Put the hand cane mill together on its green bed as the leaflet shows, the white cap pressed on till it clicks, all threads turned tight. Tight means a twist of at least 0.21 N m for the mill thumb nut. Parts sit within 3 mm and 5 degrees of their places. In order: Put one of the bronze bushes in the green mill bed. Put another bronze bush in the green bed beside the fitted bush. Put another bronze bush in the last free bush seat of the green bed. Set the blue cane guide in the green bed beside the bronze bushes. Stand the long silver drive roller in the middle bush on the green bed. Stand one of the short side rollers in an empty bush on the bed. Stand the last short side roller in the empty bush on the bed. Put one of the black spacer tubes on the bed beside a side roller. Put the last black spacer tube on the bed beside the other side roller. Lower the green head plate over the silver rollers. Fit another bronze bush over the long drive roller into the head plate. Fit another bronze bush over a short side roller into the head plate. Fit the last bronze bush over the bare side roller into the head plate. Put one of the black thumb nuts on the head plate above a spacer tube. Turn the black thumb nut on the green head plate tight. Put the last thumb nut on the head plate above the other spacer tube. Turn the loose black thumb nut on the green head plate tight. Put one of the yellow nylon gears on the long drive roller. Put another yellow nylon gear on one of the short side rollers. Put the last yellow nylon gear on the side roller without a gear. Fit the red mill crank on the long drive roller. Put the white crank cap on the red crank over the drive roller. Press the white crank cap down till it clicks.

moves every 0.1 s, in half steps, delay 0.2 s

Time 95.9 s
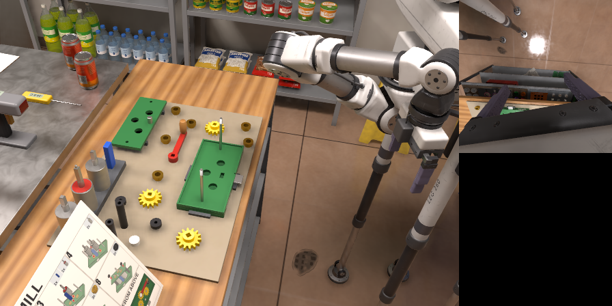C543 R595658409499600500509500400110e536630471

hold
R500494500
R500480500e500482500
R500464500e500464500
R500450500e500452500
R500448500e502452500
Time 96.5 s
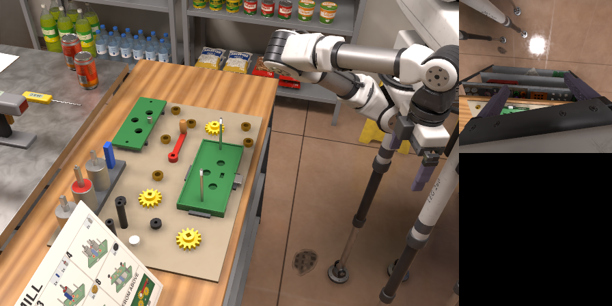C543 R595655409499600500509500400110e537629471

R500450500e502454500
R500460500e500458500
R500474500e496464501
R500490500
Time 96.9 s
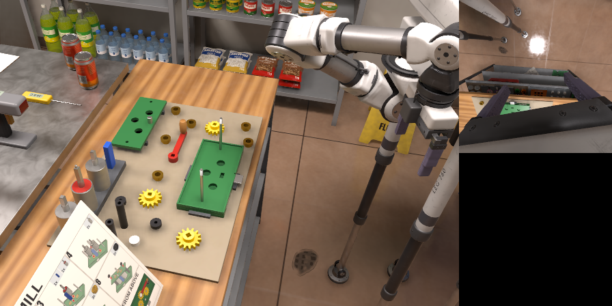C543 R595645409499600500509500400110e537619471

hold
hold
hold
hold
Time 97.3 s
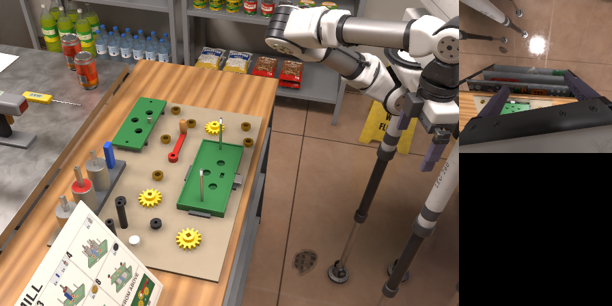C543 R595643409499600500509500400110e536614471

hold
B502503498
B505508494
B508515489
B512521484
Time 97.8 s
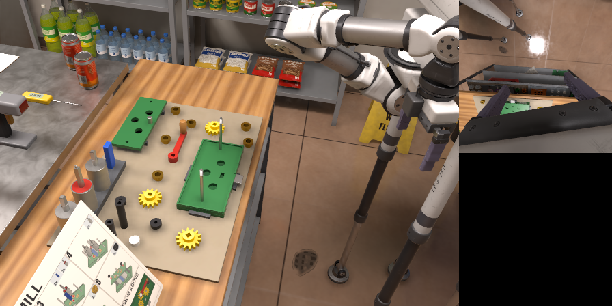C543 R594643409499600500508500400110e536614471

B516527480
B520532476
B522537472
B524540469
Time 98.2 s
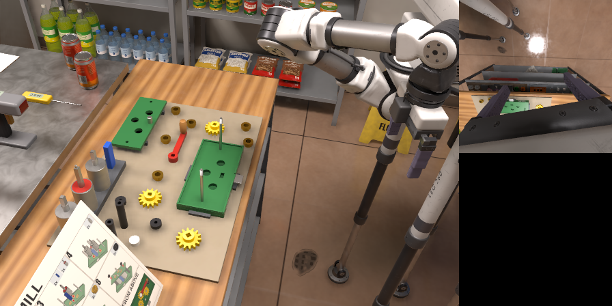C543 R586643403499600500504500400110e532614469

B525542468
B526543467
B526543467
B526543467
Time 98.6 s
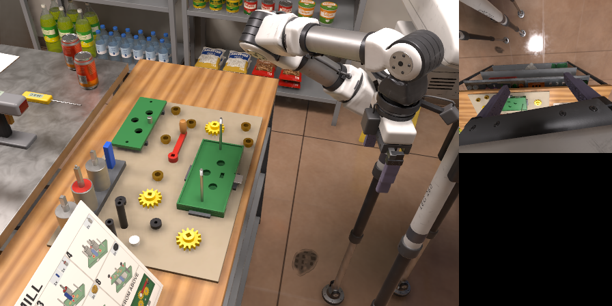C543 R570643394499600500495500400110e522614464

B525541469
B524539471
B521535473
B518531476
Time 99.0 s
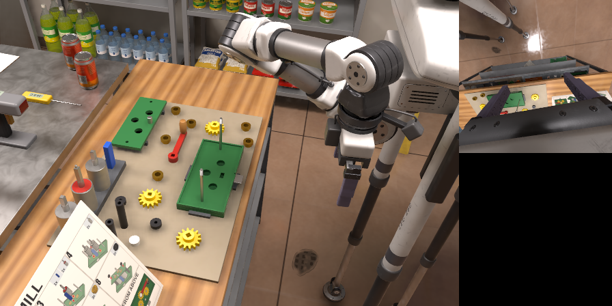C543 R553643386499600501486500401110e511614460

B515525480
B512519485
B508513490
B504507495
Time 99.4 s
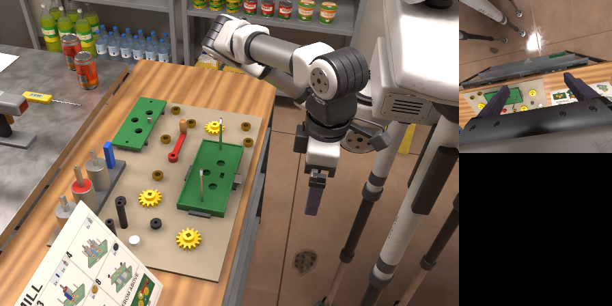C543 R540643381499600501480501402110e503614458

hold
hold
hold
hold
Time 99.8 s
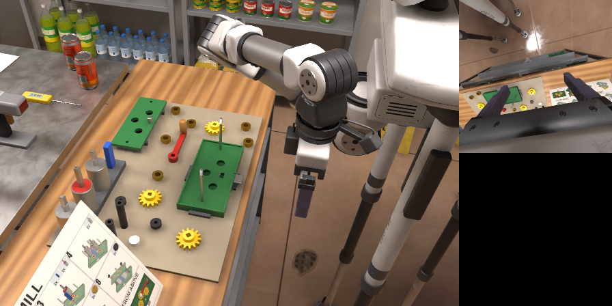C543 R538643380499600501478500402110e501614457

hold
R499500516500506500460
R497504538500514500460
R492518567500526500460
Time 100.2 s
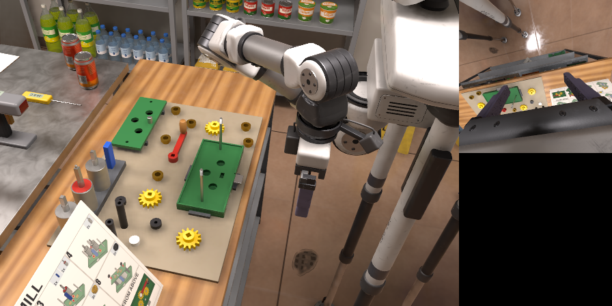C543 R538643381499600501478500402110e501614457

R488534590500536500500
R487546606500542500460
R486552613502544499460
R487556615502544499467
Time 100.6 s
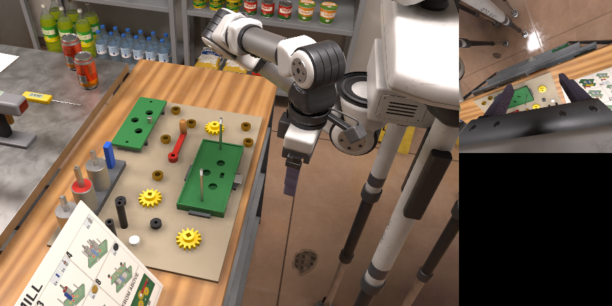C543 R536648395499600500459500409085e502618471

R486558613502544499500
R486558613500544500500
R485560611500542500500e591576624
R487558610500542500500e632552626
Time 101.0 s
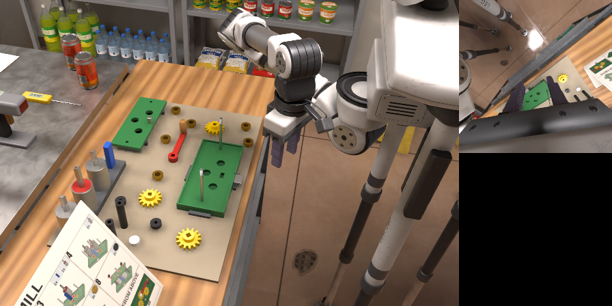C543 R533659418500600500433500426045e511629497

R488550594502536499500e645518603
R493528556502522499500e599502562
hold
R498500501
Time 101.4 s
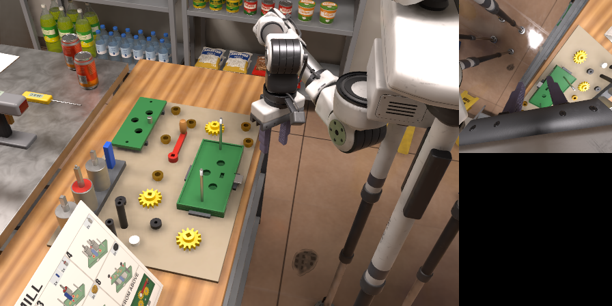C543 R530670438500600500416500446045e535641522

hold
hold
hold
R499500498
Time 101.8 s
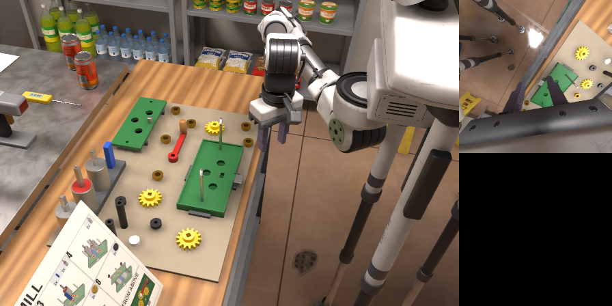C543 R530670439500600501415501447045e539641524

hold
hold
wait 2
R489498505500510500500e524482508
R476498510500522500500e550456510
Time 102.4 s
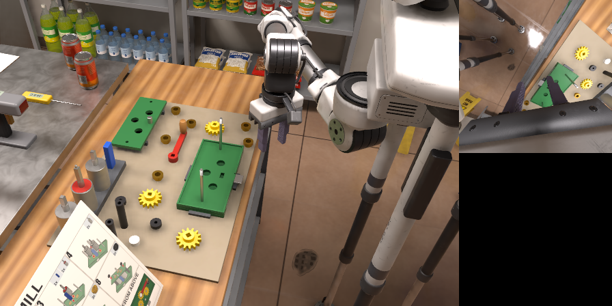C543 R530670439500600501415501447045e539640524

R457506517500540500500e575436511
R440518524500554500500e566446506
R429530532500564500500e542472503
R423536533501568502500e512498505
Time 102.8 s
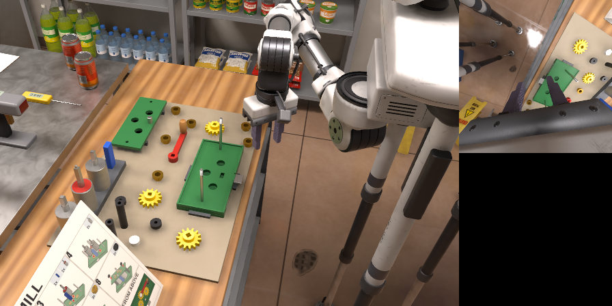C543 R526671441501600501408501460045e547633526

R423540533501570502500
R423542530501570502500
R424544532501572502500
R423544533501572502500
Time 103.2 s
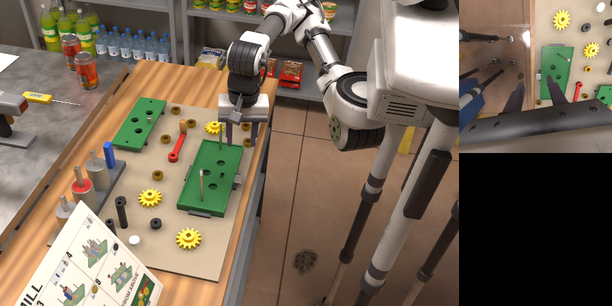C543 R511677447501600501400501505045e552630526

R423546533501570502500e476514497
R422546531501570502500e464534500
R423550530500570500500e463532499
R422550531501570502500
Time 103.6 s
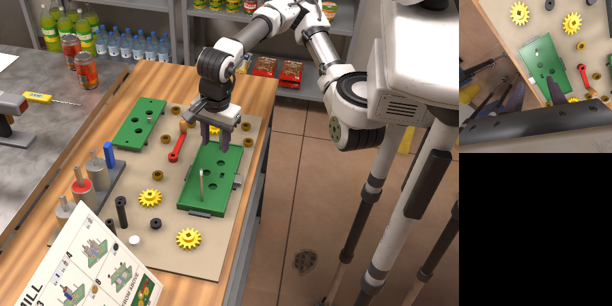C543 R495686453501600501414500552045e550628525

R423550530501570502500
R423550530501572502500
R423554530501570502500
R422556531501570502500
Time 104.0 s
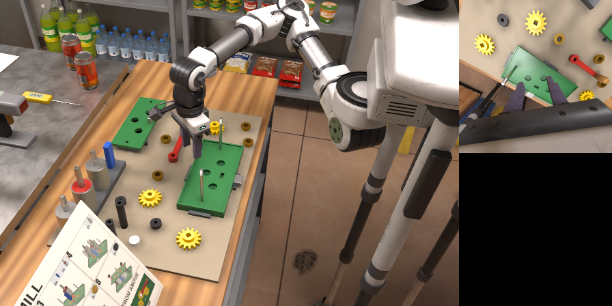C543 R480696460501600501449500586045e543633524

R425556529501566502500
R432554526500562500500
R447552520500550500500
R461548516501536502500
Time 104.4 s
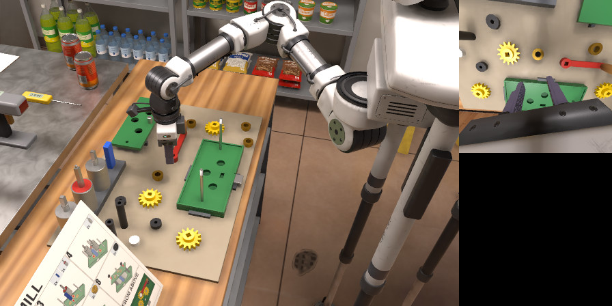C543 R464707466501600501495499600045e535636521

R479540506501518502500
R492530502
R500516500
R500506500498500501500
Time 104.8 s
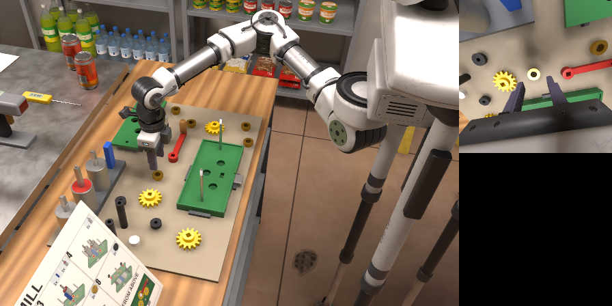C543 R456717469501600501522499598045e529641519

hold
hold
hold
R500514496
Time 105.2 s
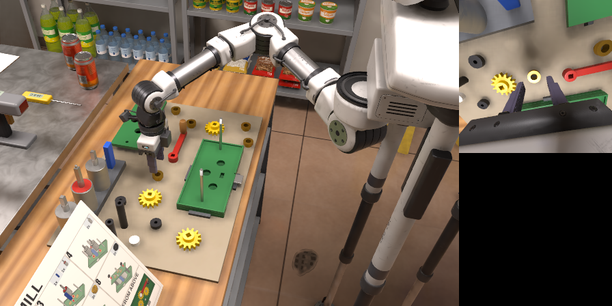C543 R456719469501600500522500598045e529642519

R499528494
R499540494
R498540496
R499532498501500502500
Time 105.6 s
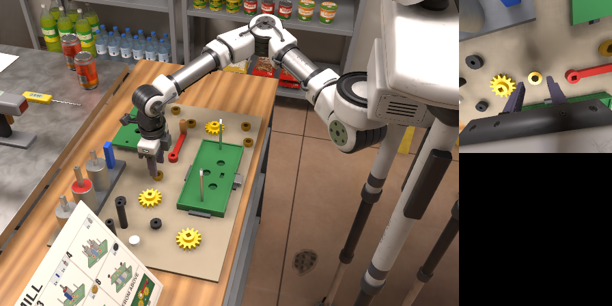C543 R456722469501600500522500598045e528643519

R500520500
R500510500
hold
hold
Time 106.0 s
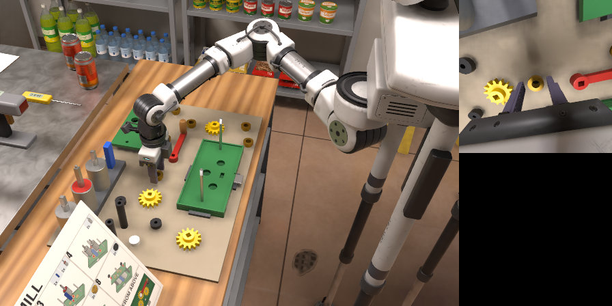C543 R456728468500600501522499598045e527646519

hold
R500498500500500500460
R500498500500500500460
R500500500500500500460
R500500500500500500460
R500500500500500500469
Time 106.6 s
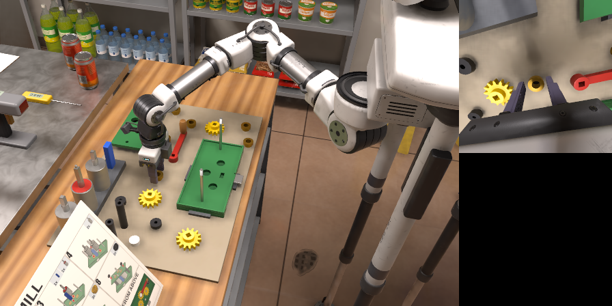C543 R455728468500600501522499598035e527647519

hold
R500492500
R503478501
R521464501
R551460503
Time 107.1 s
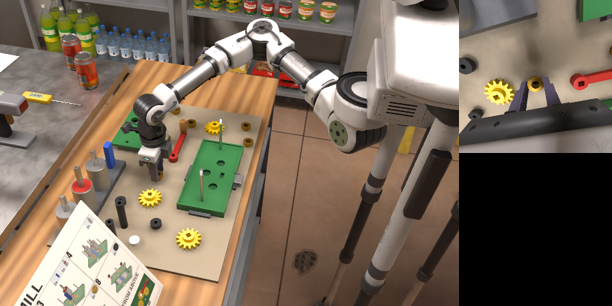C543 R455727468500600501522499598030e527646519

R583460504
R607462508e584468536
R616470508e593474536
R611480506
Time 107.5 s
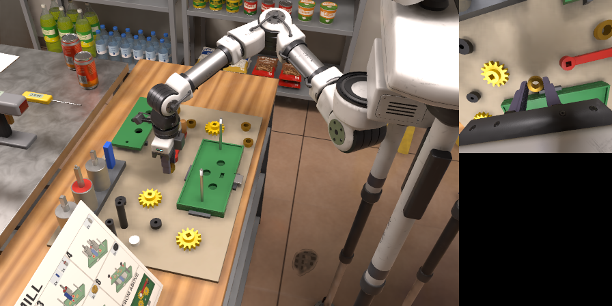C543 R467719469499600501522499598030e535641522

R590494505
R564508503
R537520501
R516526501
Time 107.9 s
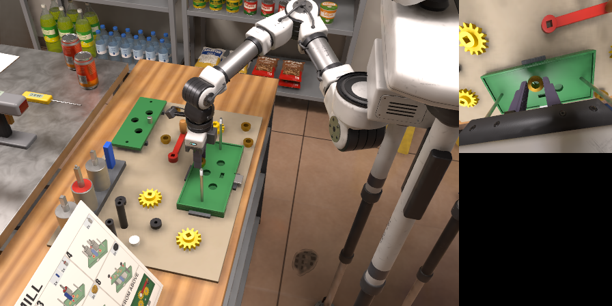C543 R488716471499600501522499598030e552636528

R504522500
hold
hold
hold
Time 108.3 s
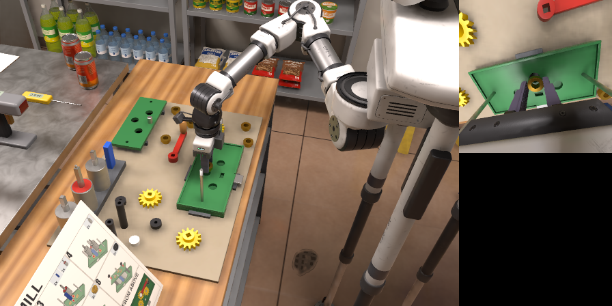C543 R491721471500600501522499598030e555637529

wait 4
R500502500
R497506499
R496510497
R497512499
R500512500
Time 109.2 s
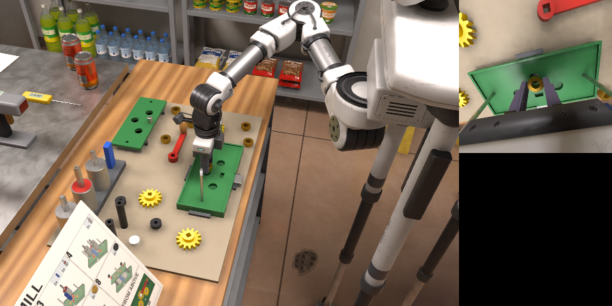C543 R491721471500600501522499598030e555638529

R500512500
R499512498
R499512498
R500510500
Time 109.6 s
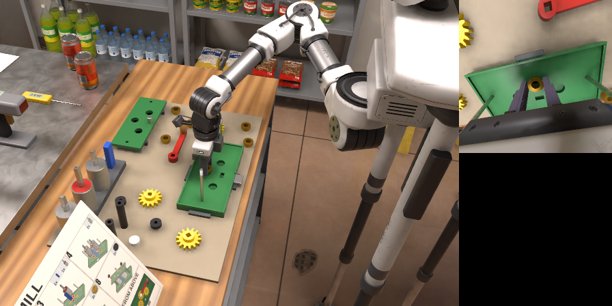C543 R490724471500600501522499598030e554639530

hold
hold
R500502500500500500514
hold
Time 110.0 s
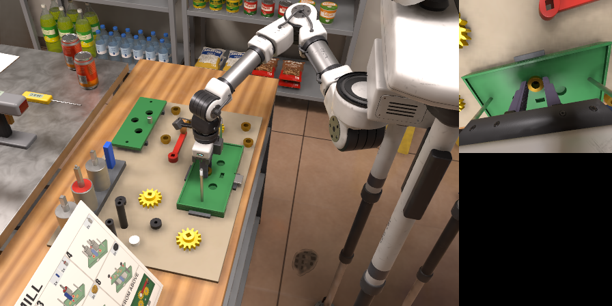C543 R490725470500600501522499598030e553640530

hold
hold
hold
hold
R500494500
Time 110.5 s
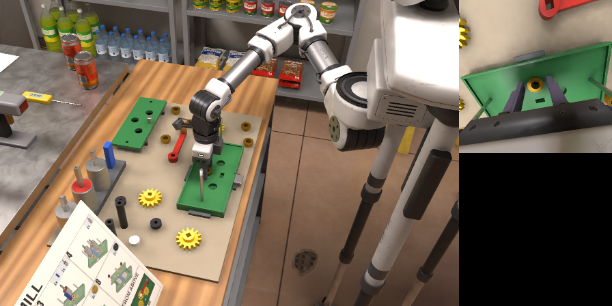C543 R490726470500600501522499598044e553640530

R499478503
R490458512
R468444534
R447442559
R429456581
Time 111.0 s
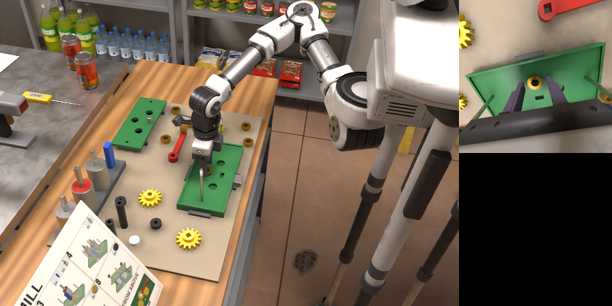C543 R490721471500600501522499598044e554638529

R420472590
R416486595
R418498594
R423508587
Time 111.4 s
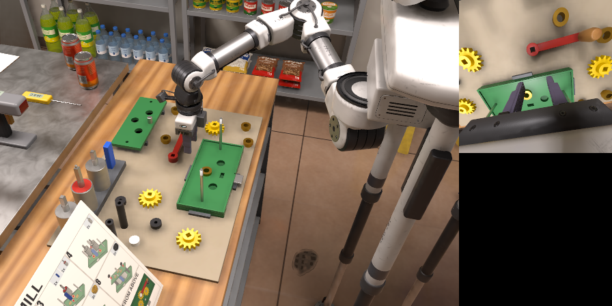C543 R477712486500600500522500598044e554636529

R435516574
R451524554
R468530534
R485530514
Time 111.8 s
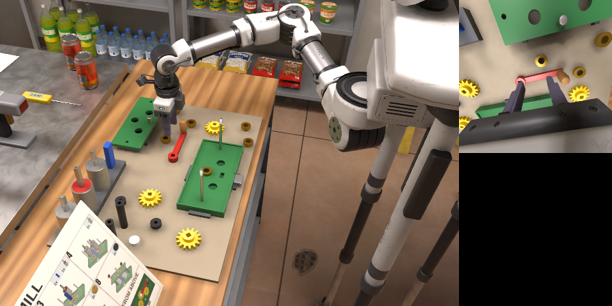C543 R461713503501600500522500598044e547640528

R496524505
R500512500
hold
hold
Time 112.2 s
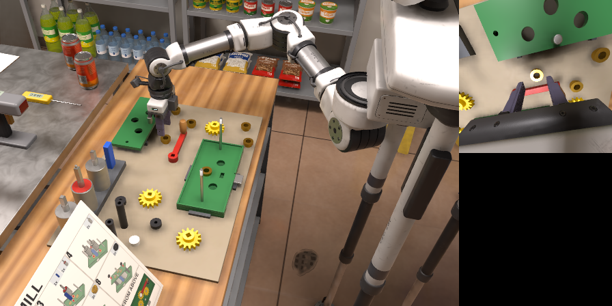C543 R457718507500600500522500598044e544644527

R501516502
R500532504
R500542504
R499542503
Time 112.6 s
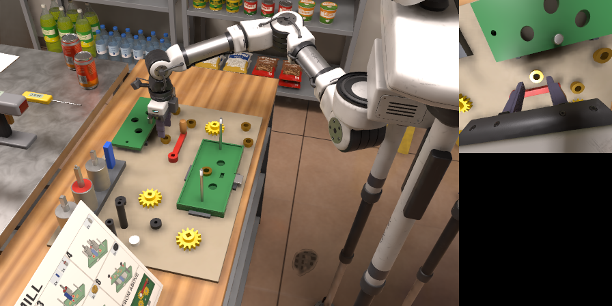C543 R457720507500600500522500598044e544645527

R500532500
R500522500
R498510501
hold
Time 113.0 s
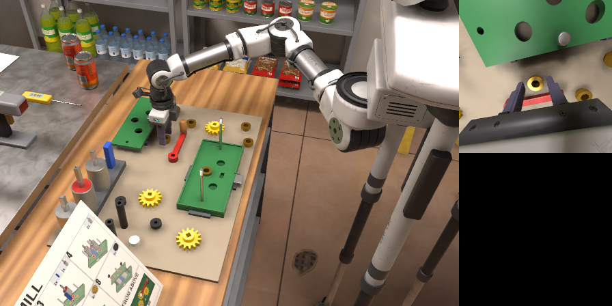C543 R457728508500600500522500598044e543649528

R500500500
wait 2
R500500500499500498460
R500500500499500498460
R500500500500500500460
